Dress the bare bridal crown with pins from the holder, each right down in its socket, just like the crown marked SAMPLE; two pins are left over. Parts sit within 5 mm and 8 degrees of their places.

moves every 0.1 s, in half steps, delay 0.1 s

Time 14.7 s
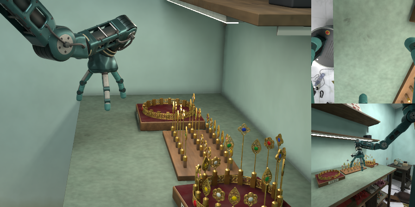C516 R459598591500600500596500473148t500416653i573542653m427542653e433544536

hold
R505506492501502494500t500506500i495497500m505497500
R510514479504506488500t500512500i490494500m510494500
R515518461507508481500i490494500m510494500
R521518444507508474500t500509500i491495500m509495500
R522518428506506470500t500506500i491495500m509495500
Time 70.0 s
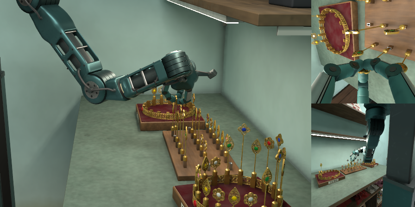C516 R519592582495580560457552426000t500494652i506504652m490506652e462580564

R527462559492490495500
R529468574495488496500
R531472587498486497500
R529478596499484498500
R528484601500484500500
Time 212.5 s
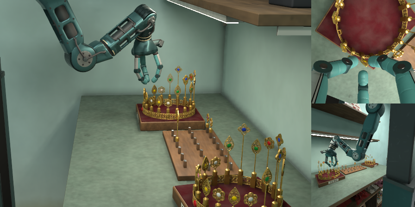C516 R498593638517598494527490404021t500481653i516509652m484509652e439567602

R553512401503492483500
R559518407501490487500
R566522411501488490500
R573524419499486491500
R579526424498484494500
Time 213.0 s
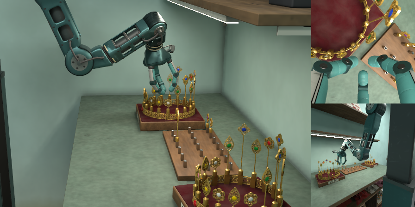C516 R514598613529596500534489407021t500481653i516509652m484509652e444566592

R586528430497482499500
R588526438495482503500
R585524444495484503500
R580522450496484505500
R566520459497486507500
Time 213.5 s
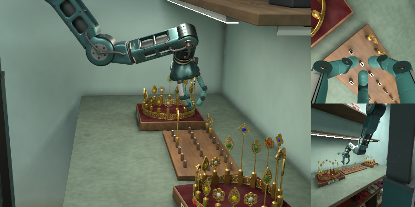C516 R535604597529596502547488413021t500481653i516509652m484509652e461556587

R553516468497488507500
R530510480496492505500
hold
hold
hold
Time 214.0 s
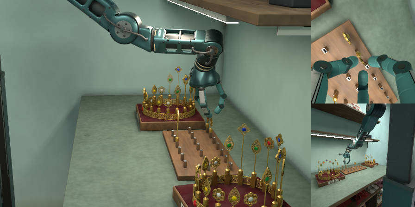C516 R546607590524597502556488418021t500481653i516509652m484509652e478539583

hold
hold
R497520499
R497538499t500503500i498499500m502499500
R497538499t500505500i496498500m504498500
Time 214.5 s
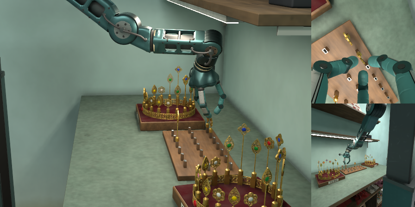C516 R546609590524597502556488418021t500481653i516509652m484509652e477540583

R500528500t500505500
R500518500t500505500i496498500m504497500
R500506500t500505500i496498500m504497500
Rt500505500i496498500m504497500
Rt500505500i496498500m505497500
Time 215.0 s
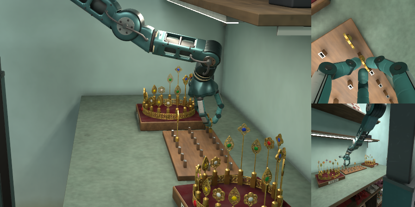C516 R546616590524597502556488418008t500489653i512507653m489506653e479537583

Rt500501500i499500500m505497500
Rm505497499
Rt500504498i495497497m504498497
R500498500t500509496i488493494m509495494
R500482500t500513493i483490490m514492490
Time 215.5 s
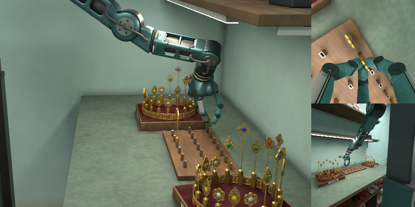C516 R546615590524597502556488418004t500491653i512507653m493504653e479537583

R498464501t500513492i482489488m516491489
R488458508502504496500t500513493i482490489
R475458516502508492500
R463460524500512493500
R448456537502516492500
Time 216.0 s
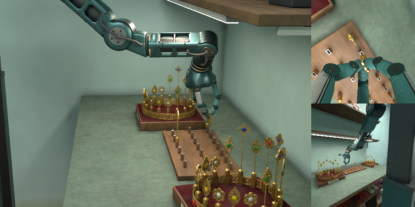C516 R543607591527596502553487416000t500493652i510506652m494504652e472546584

R435454547503520491500
R425454556505524492500t500512493
R419456562504528495500
R419460570504528499500
R423464576505528504500
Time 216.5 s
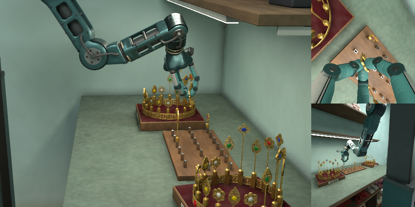C516 R526595604534594498534485407000t500493652i510506652m494504652e451562590

R430472584504526507500
R436482589504524509500
R445498595503524512500
R453512600504522514500
R459526601506520513500
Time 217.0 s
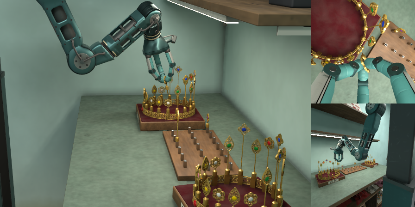C516 R507589627527596493511490401000t500493652i510506652m494504652e440567599

R462536599507518514500
R466540598505516516500
R469540595504514514500
R475534579505510511500
R481526555504508509500
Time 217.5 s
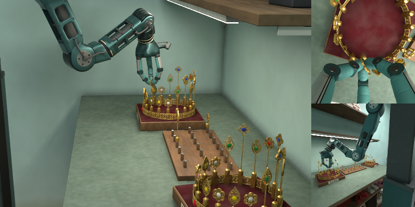C516 R496599656511599493495494400000t500493652i510506652m494504652e438566610

R490514528
R497504509
hold
hold
hold
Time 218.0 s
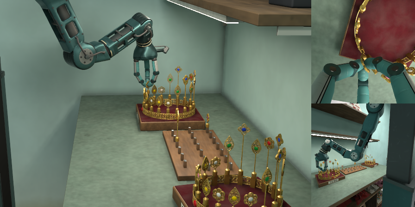C516 R494602661508600494493495400000t500493652i510506652m494504652e438566611

hold
R500504500
R502508499
R501512497
R499512498
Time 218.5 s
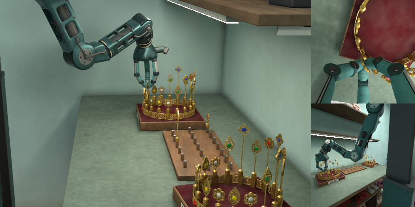C516 R494603661508600494493495400000t500493652i510506652m494504652e438566611

R500512500
R500512500
R500512500
R500510500
R500510500
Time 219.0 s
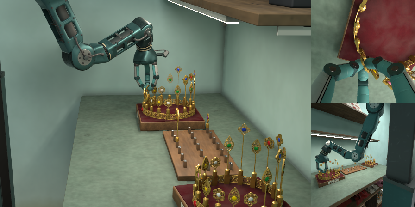C516 R494606661508600494493495400000t500493652i510506652m494504652e437566610

R500512500
R500512500
R500512500
R500510500
hold
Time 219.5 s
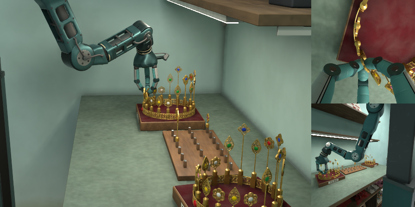C516 R494609661508600494493495400000t500493652i510506652m494504652e436566610

hold
Ri483490490m514492491
Rt500505496i489494493m508495494
Rt500495499i500500498m497502499
Rt500489501i506503500m491505501
Rt500488501i507504500m489506501
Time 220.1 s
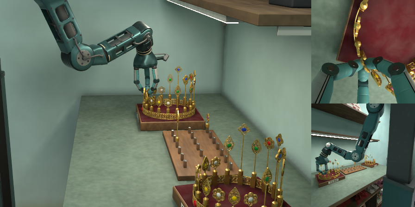C516 R494609661508600494493495400003t500491651i511506652m493504651e436566610

R500502500t500490502i507504501m489506502
Rt500496501i503502501m495503501
Rt500500501m499500500
R500494500t500501500m501499500
R500476500
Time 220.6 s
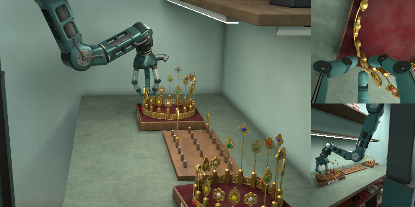C516 R494610661508600494493495400023t500481653i517510653m483510652e436566610

R498458501
R493448500497496499500
R483450499497490499500
R460460500500486500500
R436474501501484502500
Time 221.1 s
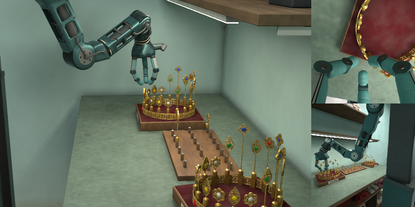C516 R492598661509599494497494400021t500481653i517510653m484509652e437566611

R417486501498482501500
R409494500498482501500
R407502501500484500500
R413506502501486502500
R428508499501488502500
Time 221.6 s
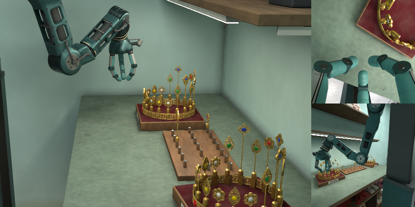C516 R469596662510599496513495401021t500481653i517510653m484509652e426570607

R447508499500490500500
R471506500
R491502501499498503500
hold
hold
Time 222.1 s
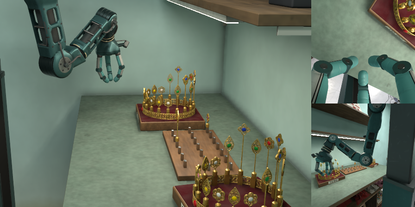C516 R459597662510599496519495402021t500481653i517510653m484509652e420571602

hold
hold
hold
hold
hold
hold
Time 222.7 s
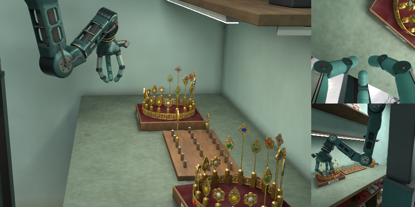C516 R459597662509599496519495402021t500481653i517510653m484509652e420571603

hold
hold
hold
hold
hold
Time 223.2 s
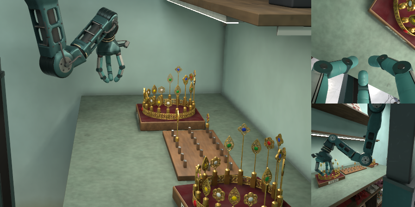C516 R459597662509599496519495402021t500481653i517510653m484509652e420571603

done
